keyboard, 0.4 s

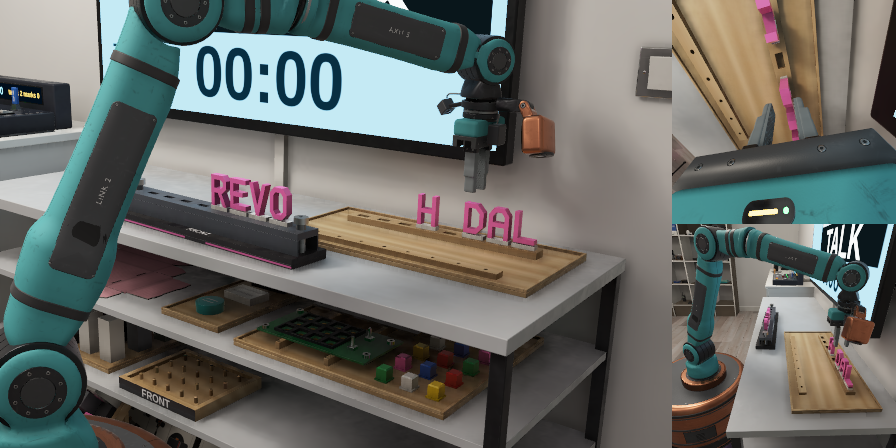R 262 293 1426, -1 100 0, 60 0 80, 28. Base. Camera 416, 1 25 97, 100 -3 0

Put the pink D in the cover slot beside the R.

> d1 f8
